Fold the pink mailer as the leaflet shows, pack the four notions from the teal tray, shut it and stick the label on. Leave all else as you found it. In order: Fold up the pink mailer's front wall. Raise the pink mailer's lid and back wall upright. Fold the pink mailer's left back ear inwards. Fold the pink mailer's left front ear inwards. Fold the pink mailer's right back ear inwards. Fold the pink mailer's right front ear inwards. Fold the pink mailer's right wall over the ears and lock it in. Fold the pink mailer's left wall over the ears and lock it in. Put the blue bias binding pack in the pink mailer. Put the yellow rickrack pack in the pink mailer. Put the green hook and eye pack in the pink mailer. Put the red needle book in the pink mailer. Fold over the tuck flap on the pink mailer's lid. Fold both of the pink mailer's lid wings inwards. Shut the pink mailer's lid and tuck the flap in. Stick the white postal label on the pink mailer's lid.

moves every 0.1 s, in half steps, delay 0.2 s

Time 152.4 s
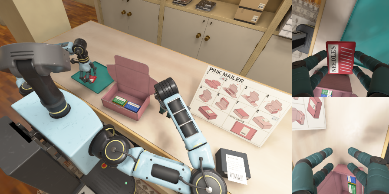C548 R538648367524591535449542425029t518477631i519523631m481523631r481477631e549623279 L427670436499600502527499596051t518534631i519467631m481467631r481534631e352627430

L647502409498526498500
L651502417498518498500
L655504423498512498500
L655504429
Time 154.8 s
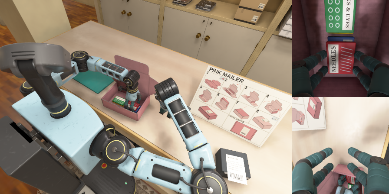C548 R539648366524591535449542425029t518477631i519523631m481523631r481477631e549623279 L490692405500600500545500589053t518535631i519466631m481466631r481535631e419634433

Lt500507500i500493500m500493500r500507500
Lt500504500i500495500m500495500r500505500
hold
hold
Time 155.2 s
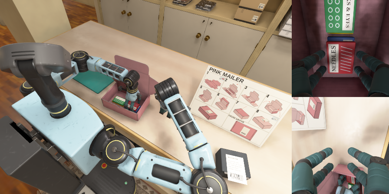C548 R539648366524591535449542425029t518477631i519523631m481523631r481477631e549623279 L491692405500600500545500589065t518541631i519460631m481460631r481540631e419634433

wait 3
L496500500
hold
hold
L496502500
hold
hold
L498460500
L498422500
L496402500
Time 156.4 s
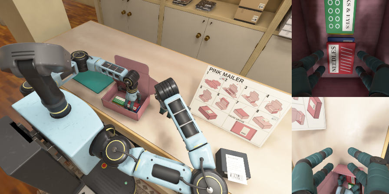C548 R539648366524591535449542425029t518477631i519523631m481523631r481477631e549623279 L490692405500600500545500589065t518541631i519459631m481459631r481541631e419633433

L490410492
L468428455
L441444416
L420468387
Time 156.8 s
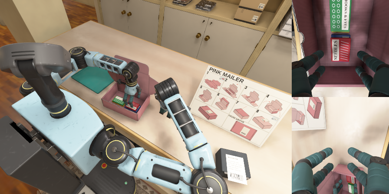C548 R539648366524591535449542425029t518477631i519523631m481523631r481477631e549623279 L490676404500600500545500589065t518541631i519459631m481459631r481541631e418626433

L412486379e502480496
L416500385
L426502399
L450504432
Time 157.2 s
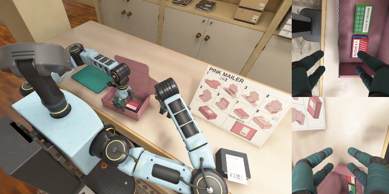C548 R538648366524591535449542425029t518477631i519523631m481523631r481477631e549624279 L477670385501600501545499589066t518541631i519459631m481459631r481541631e418622433

hold
L490504490
hold
hold
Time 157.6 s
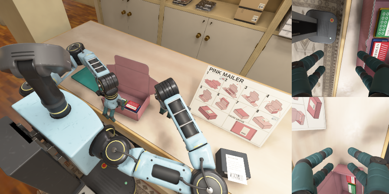C548 R539648366524591535449542425029t518477631i519523631m481523631r481477631e549624279 L469670374500600500545499589066t518541631i519459631m481459631r481541631e420621432

B499500501
B491497506
B477493515
L494500494 B462488524
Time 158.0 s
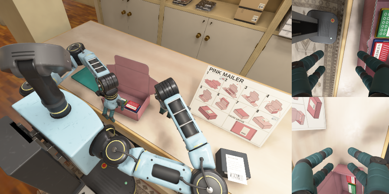C548 R538648367524591535449542425029t518477631i519523631m481523631r481477631e549624279 L469670374500600500545500589066t518541631i519459631m481459631r481541631e419622431

B453485530
B451484532
B456486529
B467490522
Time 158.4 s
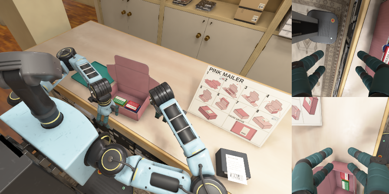C548 R529647357521591537455542422029t518477631i519523631m481523631r481477631e547624270 L459670359500600500538500592066t518541631i519459631m481459631r481541631e405621411

B482495512
hold
hold
hold
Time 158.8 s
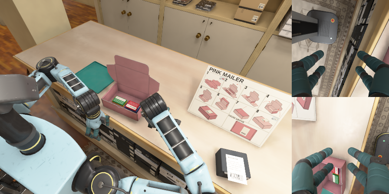C548 R524647350519591538459543419029t518477631i519523631m481523631r481477631e547623267 L454670349500600500533500594066t518541631i519459631m481459631r481541631e397622401

hold
hold
hold
hold
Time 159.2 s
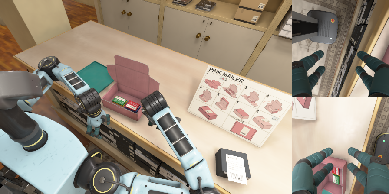C548 R524648352519591537459542419029t518477631i519523631m481523631r481477631e546624267 L454670350500600500533500594066t518541631i519459631m481459631r481541631e398622401

hold
R490508550505494526500t500505500i500495500m500495500r500505500 L528504543500504500500
R483512593508488552500 L561504582500508500500t500494500i500506500m500506500r500494500
R479512627511486572500t500502500i500498500m500498500r500502500 L584504615500512500500t500487500i500512500m500512500r500488500
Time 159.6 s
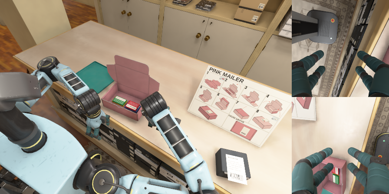C548 R524648352518591538459542419029t518477631i519523631m481523631r481477631e547624268 L454670350500600500533500594066t518541631i519459631m481459631r481541631e398622401

R483506633513484579500t500507498i500490497m500490497r500510497 L590504625500512498500i500512500m500512500r500488500
R485488632515486579500t500501500i500499500m500499500r500501500 L586506619506512496500t500488500i500512500m500512500r500488500
R489468626517486579500t500507498i500490497m500490497r500509497 L578508607510510494500t500488500i500512500m500512500r500488500
R500446618517486577500t500498501i500503501m500503501r500497501 L569516595516510491500t500489500i500512500m500512500r500488500
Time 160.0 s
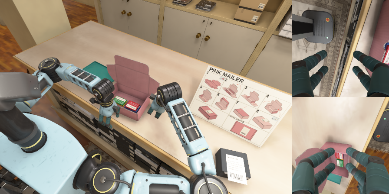C548 R520649373476588542451526417016t518484630i519516630m481516630r481484630e549625281 L469671370499600499539501592044t518530631i519469631m481469631r481531631e400623400

R512432614517486579500 L559524580518508491500t500498500i500505499m500505499r500495499
R526414615517486579500t500496501m500505502 L538522553514506493500t500494498i500510497m500511497r500489497
R532408613515486577500i500503501 L517512527t500499499i500502499m500503499r500497499
R512434603514490561500 L502504508504502496500t500494499i500507498m500508498r500492498
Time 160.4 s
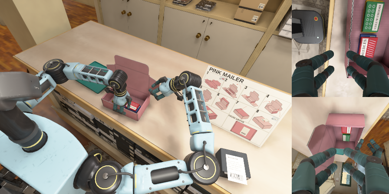C548 R520639395436563544450509414016t518483631i519516630m481516630r481484630e547627300 L481674386503600507544493589023t518520631i519480631m481480631r481520631e405624398

R485472588510494542500 Lt500500501i500499501m500499501r500501501
R476496557507498522500 Lt500499500i500503500m500503500r500497500
R483502525504500510500 Lt500502501i500497501m500497501r500503501
Lt500497499i500504499m500504499r500496499
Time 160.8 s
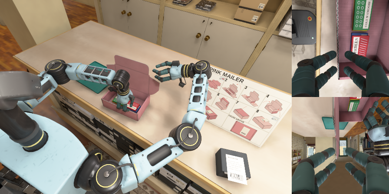C548 R522629412416534542455499411019t518482631i519518631m481518631r481482631e537628322 L483674389504599509545490589015t518516630i519485630m481485630r481515630e405624398

Lt500501501i500498501m500497501r500502501
hold
hold
hold
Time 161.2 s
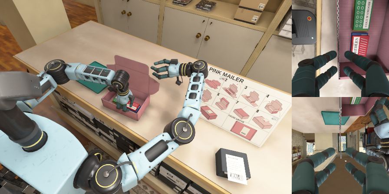C548 R521629414415531542455498411020t518482631i519518631m481518631r481482631e537628322 L483674388505599509545490589014t518516630i519485630m481485630r481515630e405624398

R494500498
R492500498
hold
hold
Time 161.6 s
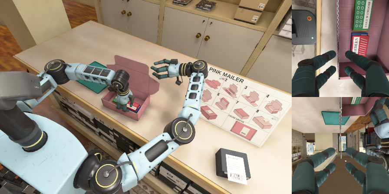C548 R521629414415531542455498411020t518482631i519518631m481518631r481482631e537628322 L483674389505599509545490589017t518517631i519483631m481483631r481516631e405624398

hold
R478506507i500499500m500499500 L498516498t500499500i500501500m500501500r500499500
R461514515t500508497i500488496m500487495r500512496 L498532498t500494498i500509497m500509497r500491497
R449518520t500503500i500497500m500497500r500503500 L498542498t500498500i500502500m500502500r500499500
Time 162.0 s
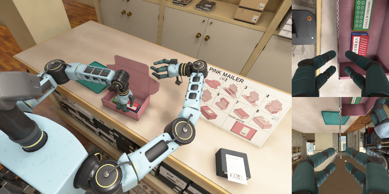C548 R520629415415531543455498411019t518482631i519518631m481518631r481482631e537628322 L483675388505599509545490589017t518517631i519483631m481483631r481516631e405624398

R449518522t500510497i500486494m500485494r500514495 L498542500t500493498i500510497m500510497r500490497
R449518520t500497501i500502501m500503501r500497501 L498540500t500502501i500497502m500497502r500503502
R453516518t500498501i500504502m500504502r500496502 L496538498m500497501r500503501
R466512511m500508503r500493503 L496526498
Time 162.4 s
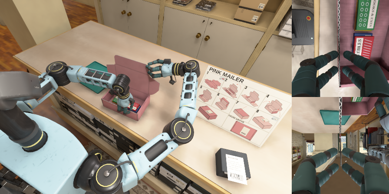C548 R512632419415531542455498411002t518489629i519508628m481508628r481491628e536631323 L483682388504599509545490589005t518512630i519490629m481490629r481510629e405627398

R482506505m500504502r500496502 L496514500
Rr500499501 Li500499500
Rt500504500i500496500m500496500r500504500 Lt500495500i500505500m500504500r500496500
Ri500495500m500495500r500505500
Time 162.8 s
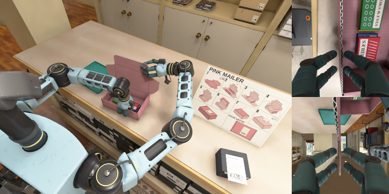C548 R508633421415531542455498411013t518485631i519514631m481515631r481485631e535631324 L483685388505599509545490589014t518515631i519485631m481485631r481515631e405629398

Rt500504500i500495500m500495500r500505500 Lt500495500i500505500m500504500
Rt500504500i500495500m500495500r500505500 Lt500495500i500505500m500504500r500496500
Rt500504500i500495500m500495500r500505500 Lt500495500i500505500m500504500r500496500
Rt500504500i500495500m500495500r500505500 Lt500495500i500505500m500504500r500496500
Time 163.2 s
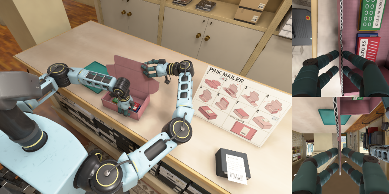C548 R508633421415531542455498411003t518490631i519509631m481510631r481490631e535631324 L483685388505599509545490589003t518509631i519491631m481489631r481511631e405629398

Rt500504498i500493497m500492497r500507497 Lt500500499i500500499m500504500r500501500
Rt500516491i500476485m500475485r500524485 Lt500498499i500503499m500501500r500499500
Rt500525483i500463471m500463470r500537471 Lt500486493i500520489m500517491r500482490
Rt500528481i500461466m500460465r500539466 Lt500475485i500535476m500531478r500466477
Rt500527482 Lt500470479i500542464m500539466r500459466
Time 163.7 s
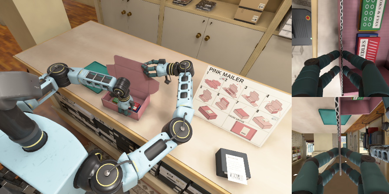C548 R508633421415531542455498411000t518493630i519506630m481507631r481494630e535631324 L483685388505599509545490589000t518507631i519493631m481493631r481508631e405629398

Rt500526482 Lr500461467
Lm500538467
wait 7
R492502488526500487500e519500475
R489504478551500474500e534516447
R485506471569500464500e540524431
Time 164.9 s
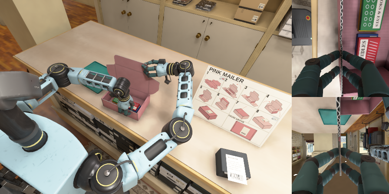C548 R508633421415531543455499411000t518493629i519505630m481506630r481494630e536632323 L483685388504599509545490589000t518506630i519494631m481494630r481506630e405629398

R485510469573500463500
R487514474575500463500
R487516476575500463500
R489520480575500461500t500525484i500461466m500462467
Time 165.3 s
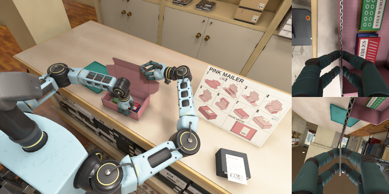C548 R506634417421528555459542419000t518494629i519506630m481505630r481493630e543637310 L483685388504599509545490589000t518506630i519494631m481494630r481507630e405629398

R489524482575500461500
R491526484575500461500
R491528486575500461500
R494530490575500461500
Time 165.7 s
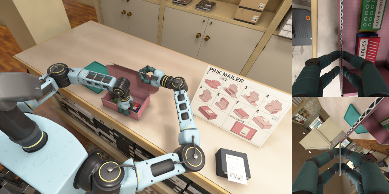C548 R504637413426518565473581448000t519494629i519506630m481505630r481493630e545645301 L483685388504599509545490589000t518506630i519494631m481494630r481506630e405629398

R496532494575500461500
R496532498575500461500
R498530500571500465500
R498522500551500476500
